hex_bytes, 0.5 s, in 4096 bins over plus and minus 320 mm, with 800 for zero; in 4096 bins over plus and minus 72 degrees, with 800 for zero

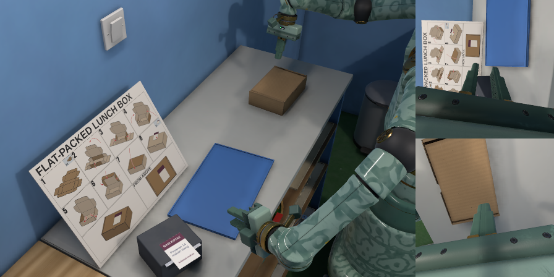R 256 837 1470, -13 98 -16, -85 -3 53, 0. L 64 864 734, -56 38 74, 23 92 -30, 23. Base. Camera 971, 0 64 77, 100 0 0

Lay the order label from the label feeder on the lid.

7808007E7800800800FF8800800800800800800CA680687C800
